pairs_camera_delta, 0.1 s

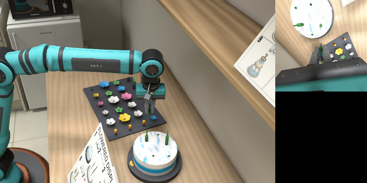R 48 75 1167, -1 79 62, -100 2 -5, 12. Camera 982, 1 -79 -61

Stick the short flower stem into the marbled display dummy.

position x=+8 y=+42 z=-56 rotation rx=-0.5 ry=+0.8 rz=+0.6 grip=-3
